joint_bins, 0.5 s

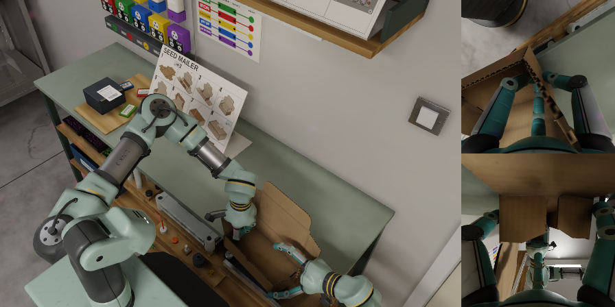R joints 58 48 -78 99 -65 48 35, 463 -62 58, -1 90 -44, -87 21 45, 129, tips 0 -65 147, 80 47 140, -52 30 146. L joints 103 22 -126 105 -105 67 148, 466 106 29, 1 0 -100, 3 100 0, 1, tips 0 15 145, 6 0 145, -4 -1 145. Torso joints 331. Base. Camera -66 -347 1106, 51 47 -72, 68 -73 0

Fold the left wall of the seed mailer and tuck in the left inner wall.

128 128 128 129 128 128 129 244 128 123 128 132 131 125 125 130 128 131 128 129 130 129 130 130 18 128 130 129 129 127 130 126 127 130 128 128 128 128
